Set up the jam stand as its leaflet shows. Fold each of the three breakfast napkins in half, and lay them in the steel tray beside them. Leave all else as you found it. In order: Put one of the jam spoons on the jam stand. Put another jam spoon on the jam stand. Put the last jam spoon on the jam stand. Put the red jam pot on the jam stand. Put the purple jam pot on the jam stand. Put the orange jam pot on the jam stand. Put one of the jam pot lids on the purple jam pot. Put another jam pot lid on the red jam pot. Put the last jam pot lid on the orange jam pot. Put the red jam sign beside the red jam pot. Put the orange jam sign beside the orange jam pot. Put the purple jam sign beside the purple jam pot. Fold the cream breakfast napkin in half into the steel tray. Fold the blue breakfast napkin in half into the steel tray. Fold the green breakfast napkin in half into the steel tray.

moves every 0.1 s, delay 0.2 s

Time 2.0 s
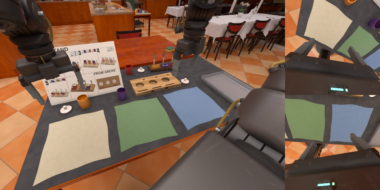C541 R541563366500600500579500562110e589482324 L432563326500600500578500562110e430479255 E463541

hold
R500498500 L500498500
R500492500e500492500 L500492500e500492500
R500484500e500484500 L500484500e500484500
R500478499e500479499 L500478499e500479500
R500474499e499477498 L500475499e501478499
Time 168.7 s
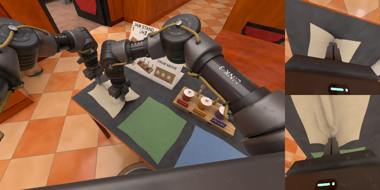C552 R469633349500600500557500582002e524542336 L430633379500600500558500581002e413540324 E493553

R500470500 L500470500
R500471500e502474495 L500470499
R500471499e499468492 L501471499
R501471498 L501472499
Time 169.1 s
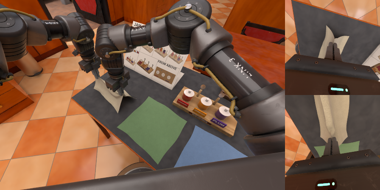C552 R469620349500600500557500582002e525533335 L430620379500600500558500581002e413531322 E493553

R503473496 L503474497
R506476495 L506476495500499500500
R510479494500499500500e512479497 L508478491
R513481491500498500500e514476496 L510480488500498500500
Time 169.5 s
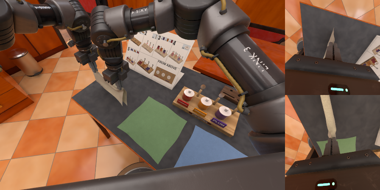C552 R470608348500600500557500582002e527522333 L431608378500600500558500582002e413523320 E493553

R516484489500497500500e517479497 L512483485500497500500
R518486487500496500500 L515486483500497500500
R520488486499496500500 L517488481500496500500
R522489484499497500500 L518489479500496500500e497484493
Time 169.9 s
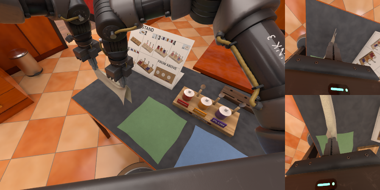C552 R476600344500600501554499584002e533512332 L436600373500600500555500584002e411516317 E493553

R523490484500497500500 L519490478499496500500e499485493
R523490483500496500500 L519490478499497499500e499489494
R522490484499496499500 L519490479500497499500
R522490484499496499500 L518490479500496500500
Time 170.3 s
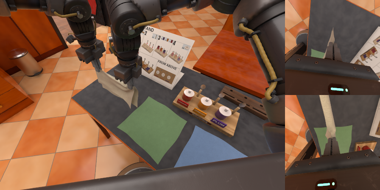C552 R487594336499600501549500587002e546506333 L445595362500600500550500587002e409508313 E493553

R522491484500497500500 L518490479499496500500
R522490485500497500500 L519490479499497500500
R520491487499497499500 L517491481500497500500
R516493488499497499500 L514492484500497500500
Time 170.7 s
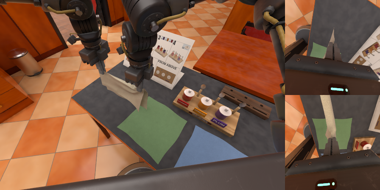C552 R496590330499600501545499589002e554503332 L452591354500600500545500589002e409505312 E493553

R511495490500498500500 L510494487
R508496493500498500500 L507496491499499500500e503493497
R505497496 L504498496e503494498
R502499499 Le501497499
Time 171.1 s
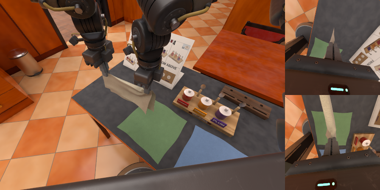C552 R502587326500600501542499591002e561500331 L458587348500600500542500591002e410503311 E493553

hold
hold
hold
L500500499
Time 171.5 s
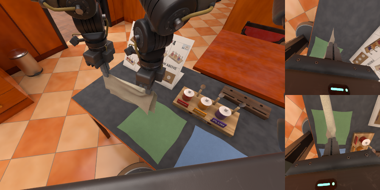C552 R503587325500600500541500591002e562500331 L458587347500600500542500591002e411501310 E493553

hold
hold
hold
hold
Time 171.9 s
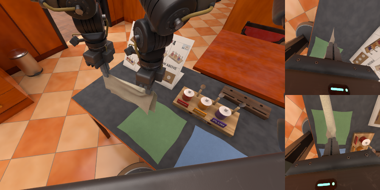C552 R503587325500600500541500591002e562500331 L458587347500600500542500591002e411501310 E493553

hold
hold
hold
hold
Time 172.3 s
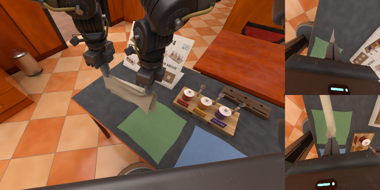C552 R503587325500600500541500591002e562500331 L458587347500600500542500591002e411501310 E493553

hold
hold
hold
hold
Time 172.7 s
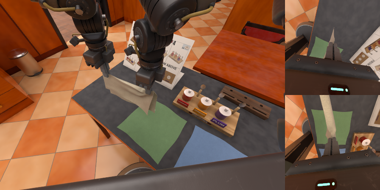C552 R503587325500600500541500591002e562500331 L458588347500600500542500591002e411501310 E493553

hold
hold
B500500499
B500500495
B500500488
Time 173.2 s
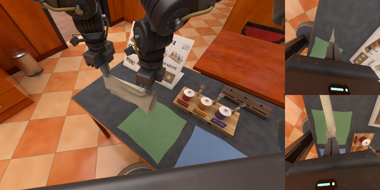C552 R503587325500600500541500591002e562500331 L458588347500600500542500591002e411501310 E493553

B500500482
B500500476
B500500470
L501500500 B500500464
